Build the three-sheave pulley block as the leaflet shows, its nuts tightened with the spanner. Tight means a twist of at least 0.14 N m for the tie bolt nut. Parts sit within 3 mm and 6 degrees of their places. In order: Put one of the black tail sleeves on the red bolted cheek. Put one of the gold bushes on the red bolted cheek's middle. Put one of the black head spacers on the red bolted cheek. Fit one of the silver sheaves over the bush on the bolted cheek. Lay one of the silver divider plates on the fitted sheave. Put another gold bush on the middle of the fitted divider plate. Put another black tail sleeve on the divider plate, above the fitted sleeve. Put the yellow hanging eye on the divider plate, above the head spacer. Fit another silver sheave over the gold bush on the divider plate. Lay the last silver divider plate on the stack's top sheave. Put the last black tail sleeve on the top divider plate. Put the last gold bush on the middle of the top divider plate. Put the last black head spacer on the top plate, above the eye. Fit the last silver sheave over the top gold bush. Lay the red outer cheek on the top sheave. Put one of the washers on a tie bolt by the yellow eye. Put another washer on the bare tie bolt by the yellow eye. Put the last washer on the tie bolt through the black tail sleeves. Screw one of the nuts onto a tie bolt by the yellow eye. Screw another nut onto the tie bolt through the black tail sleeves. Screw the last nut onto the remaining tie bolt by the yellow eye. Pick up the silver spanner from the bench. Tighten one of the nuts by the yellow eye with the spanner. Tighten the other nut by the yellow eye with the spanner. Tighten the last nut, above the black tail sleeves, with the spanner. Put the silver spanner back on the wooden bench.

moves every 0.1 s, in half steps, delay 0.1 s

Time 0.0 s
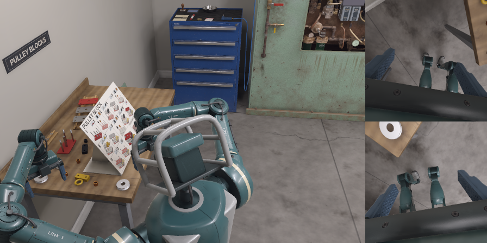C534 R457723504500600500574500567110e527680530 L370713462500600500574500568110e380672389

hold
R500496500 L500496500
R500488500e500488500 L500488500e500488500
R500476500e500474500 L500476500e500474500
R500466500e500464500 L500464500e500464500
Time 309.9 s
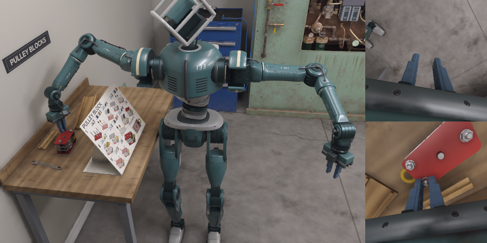C534 R336745596500600500439500421012e380645637 L645741498500600500546500411026e635663568

R500500500500610500500
R500500500500610500500e497490490
R500500500500610500500
R500500500500610500500
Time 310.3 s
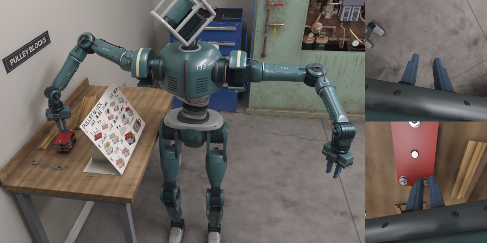C534 R336745596500600500401500490012e380643636 L645742498500600500546500411026e635663568

R500500500500602500510e498492493
R500500500500564500507
R500500500500524500500
hold
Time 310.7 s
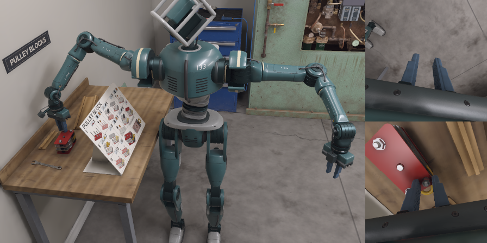C534 R336745596500600500412500547019e379642634 L645741498500600500546500411026e635663568

R500500500500492500500
R500500500500454500500
R500500500500414500500
R500500500500394500500e504510512
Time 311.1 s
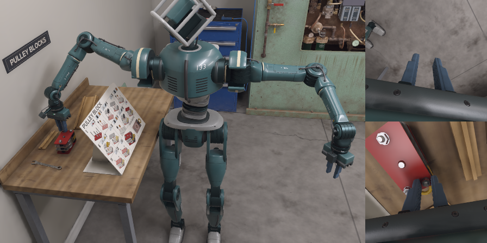C534 R336745596500600500406500535019e380642634 L645741498500600500546500411026e635663568

R500500500500390500500
R500500500500392500500
R499500502500390500500e503512510
R500500500500390500500
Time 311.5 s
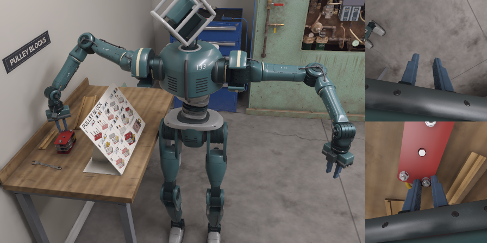C534 R336745596500600500414500449019e380644636 L645741498500600500546500411026e635663568

R500500500500392500500
R502500501502390501500e503510510
R500500500500390500500
R498500499500392500500
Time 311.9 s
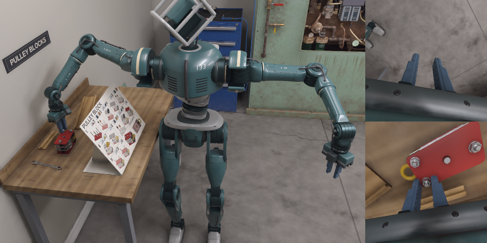C534 R336745596500600500477500403019e381646638 L645741498500600500546500411026e635663568

R499500502500392500500e503510508
R500500500500390500500
R500498500500390500500
R500498500500390500500e503506508
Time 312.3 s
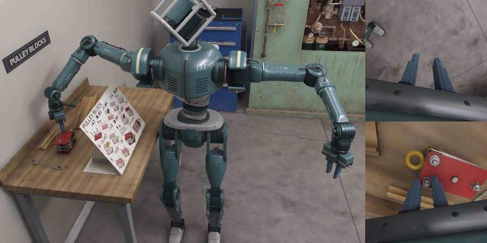C534 R336745597500600500554500416019e381648639 L645741498500600500546500411026e635663568

R501500498500390500500
R500502500500390500500e500512504
R500502500500390500500
R500500500500392500500
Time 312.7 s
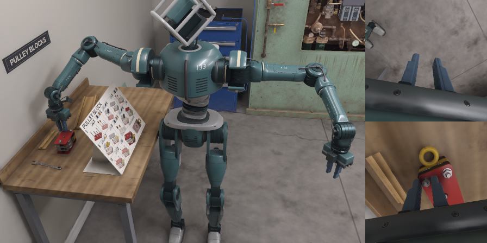C534 R336745596500600500596500471019e381649640 L645742498500600500546500411026e635663568

R500498500500392500500e502506505
R500498500500390500500
R500500500501390498500e502510505
R500502500501390498500
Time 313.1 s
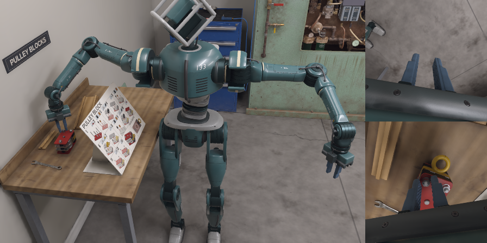C534 R336745597500600500587500549019e382651641 L645741498500600500546500411026e635663568

R500500500500392500500
R500500500500392500500e502506505
R500500500500398500500
R500500500500436500500
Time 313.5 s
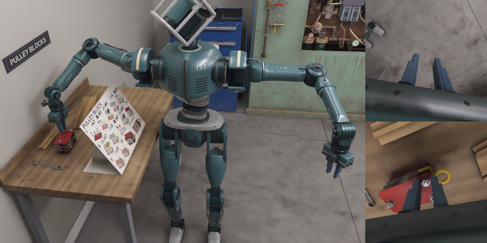C534 R336745596500600500516500599019e382652642 L645741498500600500546500411026e635663568

R500500500500476500500
hold
hold
R500500500500500500490
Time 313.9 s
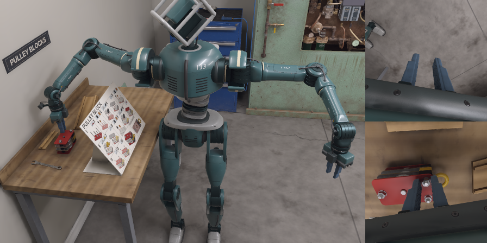C534 R336745596500600500496500600019e382652642 L645742498500600500546500411026e635663568

hold
hold
hold
R500500500500508500500
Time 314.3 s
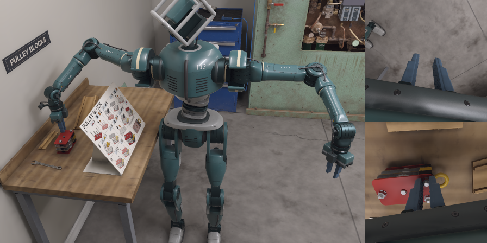C534 R336745596500600500496500600012e382652642 L645741498500600500546500411026e635663568

R500500500500544500497e500502500
R500500500500586500497
R500500500500606500497
R500500500500608500497e499494497
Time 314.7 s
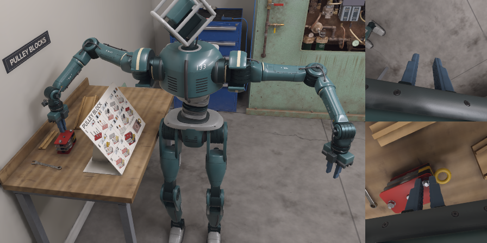C534 R336745596500600500537500593012e382652642 L645741498500600500546500411026e635663568

R500500500500610500497
R500500500500610500505e499496497
R500500500500610500500
R500500500500610500500e499496497
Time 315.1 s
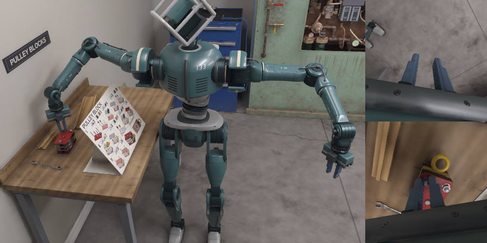C534 R336745596500600500593500538012e382651641 L645742498500600500546500411026e635663568

R500500500500610500500
R500500500500608500500
R500500500500608500500e498494495
R500502500500610500500
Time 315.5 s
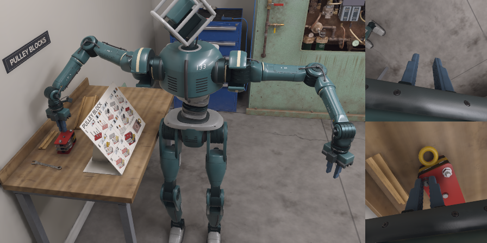C534 R336745596500600500591500459012e381649640 L645741498500600500546500411026e635663568

R500502500500610500500e498494495
R500500500500610500500
R500500500500610500500e498494495
R500500500500610500500
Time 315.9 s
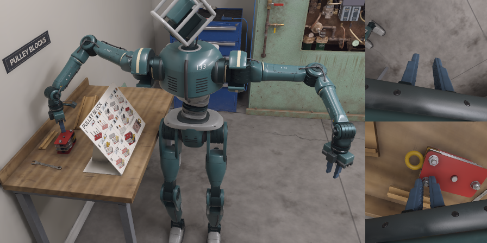C534 R336745596500600500543500410012e381648639 L645741498500600500546500411026e635663568

R500500500500608500500
R500500500500608500500e498494495
R500500500500610500500
R500500500500610500500
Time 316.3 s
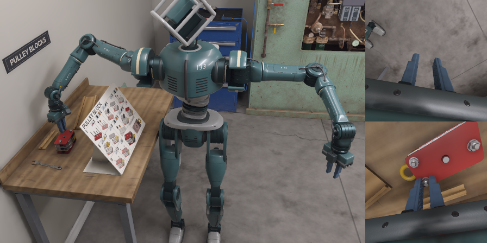C534 R336745596500600500455500410012e381646638 L645741498500600500546500411026e635663568

R500500500500608500500e498492493
R500500500500610500500
R500500500500610500500
R500500500500610500500e497494492
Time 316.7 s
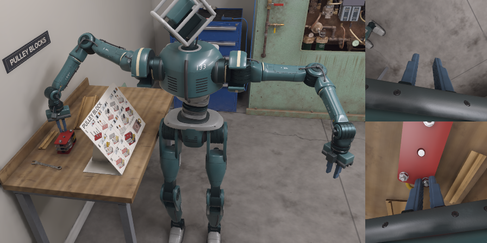C534 R336745596500600500405500470012e380644636 L645741498500600500546500411026e635663568

R500500500500610500500
R500500500500602500510
R500500500500564500507
R500500500500524500500
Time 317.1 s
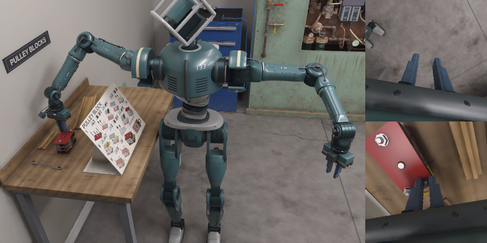C534 R336745596500600500410500543016e379642634 L645741498500600500546500411026e635663568

hold
R500500500500492500500
R500500500500454500500
R502500501500412500500e504512512
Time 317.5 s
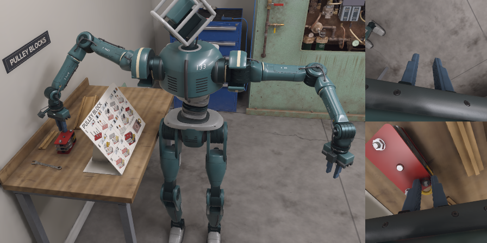C534 R336745596500600500409500542019e379641634 L645741498500600500546500411026e635663568

R502500501500390500500
R500500500500386500500
R499500502500386500500e501512509
R500500500500388500500
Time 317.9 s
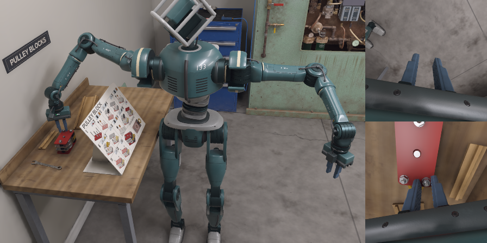C534 R336745596500600500406500465019e380643636 L645741498500600500546500411026e635663568

R500500500500386500500
R500500500500386500500e503512510
R498500499500388500500
R498500499500388500500
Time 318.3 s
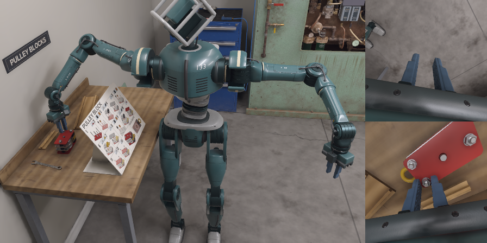C534 R336745596500600500463500407019e381646638 L645742498500600500546500411026e635663568

R500500500500386500500e503508508
R502500501500386500500
R500500500500386500500e502514507
R500500500500386500500
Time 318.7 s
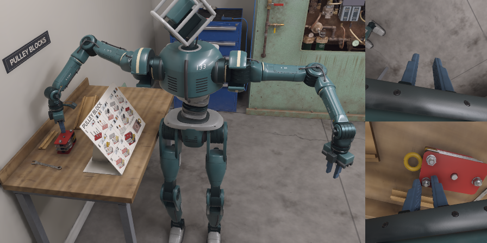C534 R336745596500600500544500410019e381648639 L645741498500600500546500411026e635663568

R500500500500388500500
R500500500500388500500e502506505
R500500500500386500500
R500500500500386500500e503510508
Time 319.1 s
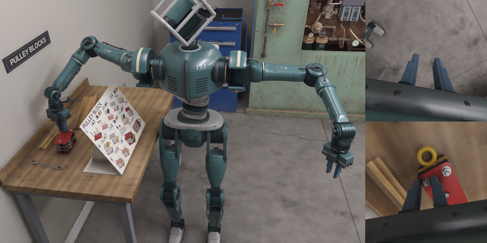C534 R336745596500600500596500472019e381649640 L645741498500600500546500411026e635663568

R500500500500386500500
R500500500500394500500
R500500500500432500500
hold
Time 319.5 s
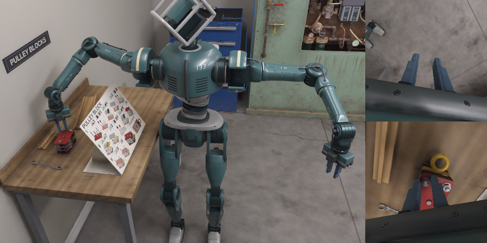C534 R336745596500600500588500547019e382651641 L645741498500600500546500411026e635663568

hold
hold
R500500500500500500490
hold
hold
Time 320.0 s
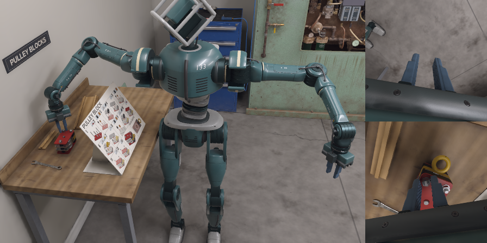C534 R336745596500600500586500551014e382651641 L645741498500600500546500411026e635663568

hold
R500500500500522500500e501504503
R500500500500560500497
R500500500500588500497
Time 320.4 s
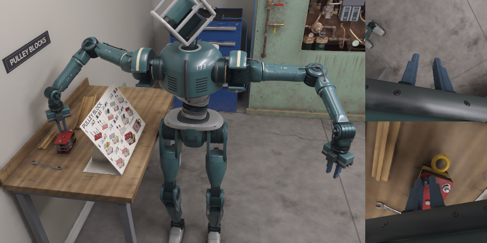C534 R336745596500600500589500546012e382651641 L645742498500600500546500411026e635663568

R500500500500598500497e499496497
R500500500500600500505
R500500500500600500500
R500500500500584500500e499494497
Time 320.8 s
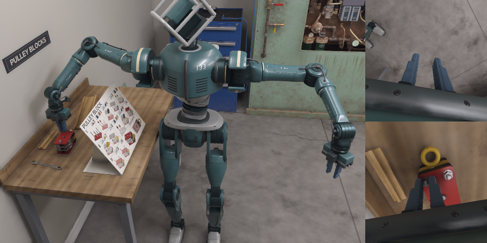C534 R336745596500600500596500471012e382650641 L645741498500600500546500411026e635663568

R500500500500558500500
R500500500500540500500
R500500500500534500500
R500500500500532500500
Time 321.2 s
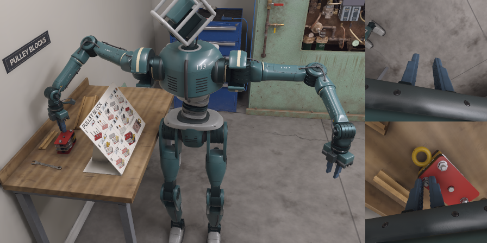C534 R336745596500600500576500435012e381649640 L645742498500600500546500411026e635663568

R500500500500532500500
R500500500500546500500e500500500
R500500500500572500500
R500500500500592500500
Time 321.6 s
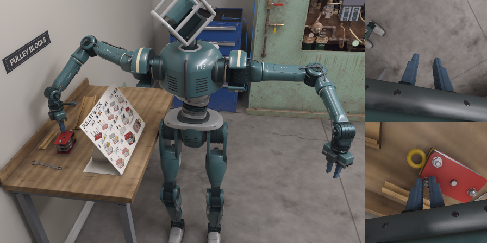C534 R336745596500600500551500414012e381648640 L645742498500600500546500411026e635663568

R500500500500598500500e498496495
R500500500500598500500
R500500500500598500500
R500500500500576500500
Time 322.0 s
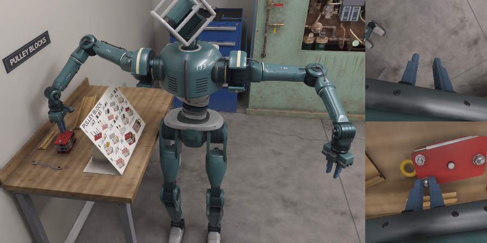C534 R336745596500600500482500402012e381647639 L645741498500600500546500411026e635663568

R500500500500538500500
hold
hold
R500500500500512500500e502504505
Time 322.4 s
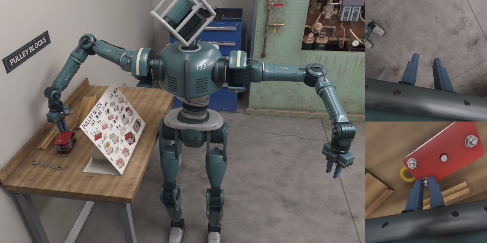C534 R336745596500600500457500410012e380646637 L645741498500600500546500411026e635663568

R500500500500526500500
R500500500500532500500
R500500500500530500500
R500500500500530500500
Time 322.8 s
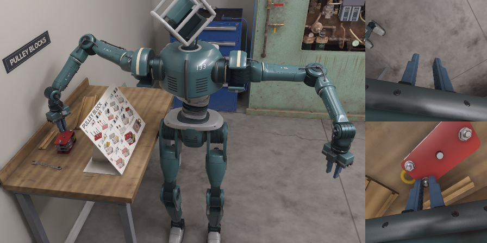C534 R336745596500600500442500419012e380646638 L645741498500600500546500411026e635663568

R500500500500532500500
R500500500500532500500
R500500500500530500500
R500500500500498500500
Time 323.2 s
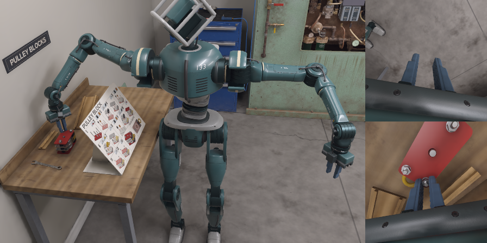C534 R336745596500600500425500434012e380645637 L645741498500600500546500411026e635663568

hold
hold
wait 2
R500500500500500500510
R500500500500500500508
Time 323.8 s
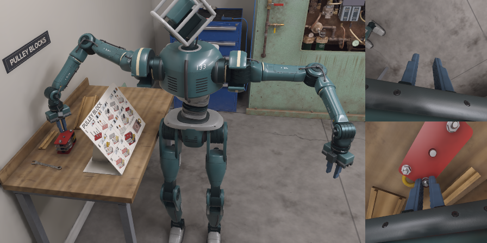C534 R336745596500600500427500431012e380645637 L645741498500600500546500411026e635663568

hold
hold
hold
R500484500
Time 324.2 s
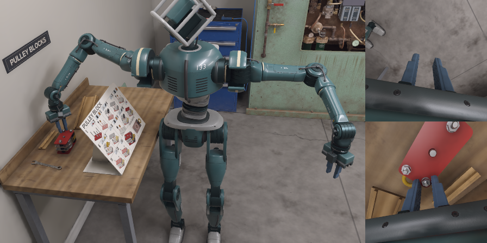C534 R336745596500600500427500431020e380645637 L645741498500600500546500411026e635663568

R499462497500500500506
R488454474500492500500
R474462443500482500500
R463480417500474500500e469532458
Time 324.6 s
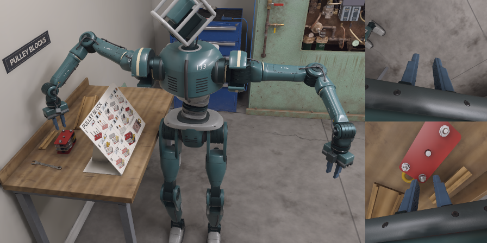C534 R335738593500600500430500429026e381643637 L645742498500600500546500411026e635663568

R459494405500470500500e462544443
R458500403500470500500e461548429
R458504403500470500500e465554424
R459518405500472500500
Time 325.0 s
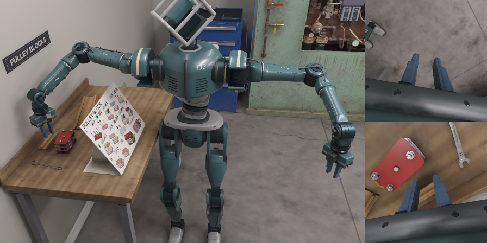C534 R326736573500600500447500415026e374651626 L645742498500600500546500411026e635663568

R461536410499472502500
R469560428499478502500
R478578451500484500500
R487576473500490500500
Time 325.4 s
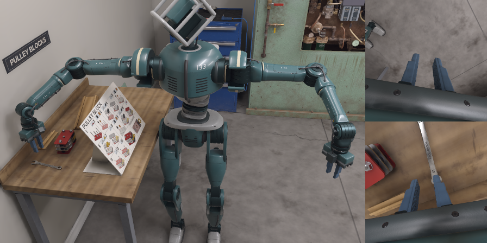C534 R319743557501600500462500408026e368663607 L645741498500600500546500411026e635663568

R493562489
R496536499
hold
hold
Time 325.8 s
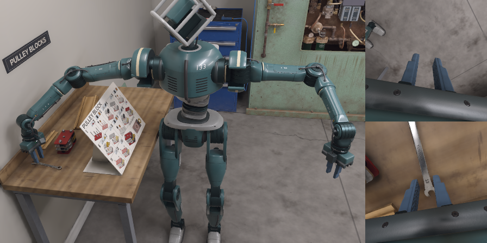C534 R317756553501600500466500406026e368670598 L645741498500600500546500411026e635663568

R500518500501500503500
R500534500
R503536499
R500524500
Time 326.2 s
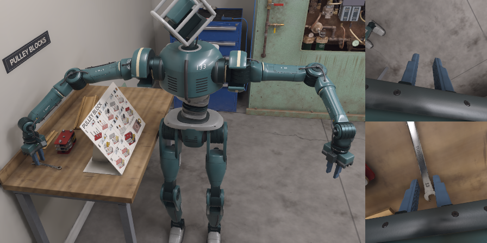C534 R317761553500600500466500406026e369672596 L645741498500600500546500411026e635663568

R500512500
hold
hold
R500500500500498500474
hold
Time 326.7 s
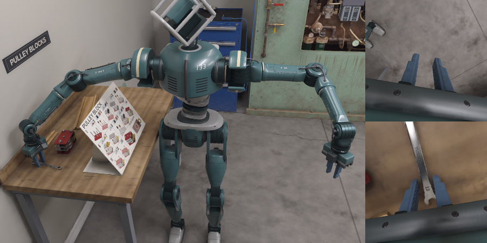C534 R317763553500600500466500406026e369673595 L645741498500600500546500411026e635663568

hold
hold
hold
hold
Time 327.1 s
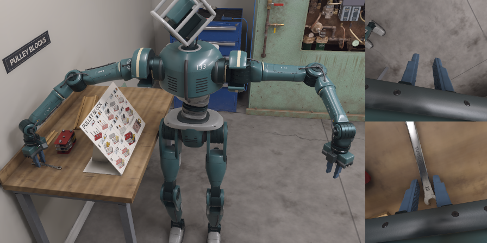C534 R317763553500600500467500406022e369673595 L645741498500600500546500411026e635663568

hold
hold
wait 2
R500478500
R499452502500498500500
